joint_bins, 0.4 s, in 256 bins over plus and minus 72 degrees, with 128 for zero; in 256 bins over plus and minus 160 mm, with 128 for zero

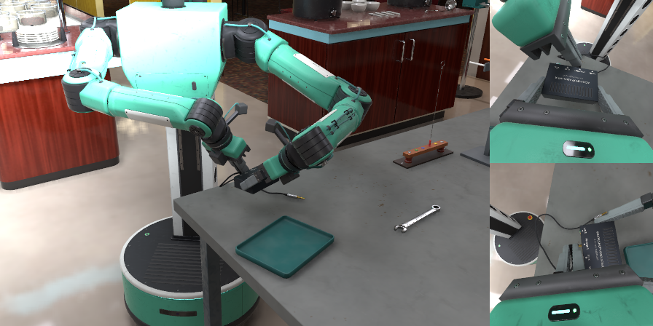R joints 82 -11 -88 59 -66 77 -79, 514 266 896, -43 37 -82, 59 81 5, 6. L joints 58 51 -55 79 117 -107 82, 557 317 891, -48 -58 -65, -78 63 1, 100. Torso joints 576. Camera 1692 390 1468, -90 -9 -43, -10 100 -1

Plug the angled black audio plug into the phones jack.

128 128 128 129 126 123 132 0 128 128 128 128 128 128 128 174 128
